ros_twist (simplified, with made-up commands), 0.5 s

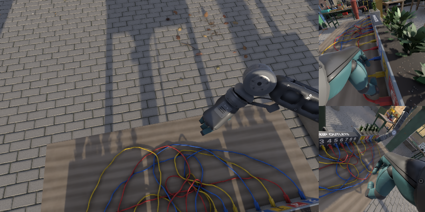R 331 -220 254, 1 0 -100, -42 91 0, 14, tips 17 26 106, 17 67 108, 6 44 75, -10 40 66. L 36 333 60, -40 -8 -91, -20 98 0, 23, tips 16 -21 107, 16 -75 107, 6 -44 73, -10 -41 64. Base. Camera 217 -11 793, 39 -8 -92, -19 -98 0

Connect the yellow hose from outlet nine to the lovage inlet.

right_twist: {linear: {x: 0.000, y: 0.000, z: 0.000}, angular: {x: 0.00, y: 0.00, z: 0.00}}
right_gripper: {position: 0.014}
right_thumb: {thumb_x: 0.000, thumb_y: 0.000, thumb_z: 0.000}
right_index: {index_x: 0.000, index_y: 0.000, index_z: 0.000}
right_middle: {middle_x: 0.000, middle_y: 0.000, middle_z: 0.000}
right_ring: {ring_x: 0.000, ring_y: 0.000, ring_z: 0.000}
left_twist: {linear: {x: 0.233, y: -0.003, z: 0.122}, angular: {x: 0.00, y: 0.00, z: 0.00}}
left_gripper: {position: 0.025}
left_thumb: {thumb_x: -0.001, thumb_y: 0.000, thumb_z: -0.002}
left_index: {index_x: 0.001, index_y: 0.006, index_z: 0.000}
left_middle: {middle_x: 0.000, middle_y: 0.000, middle_z: 0.000}
left_ring: {ring_x: 0.000, ring_y: 0.000, ring_z: 0.000}
cmd_vel: {linear: {x: 0.000, y: 0.000}, angular: {z: 0.000}}
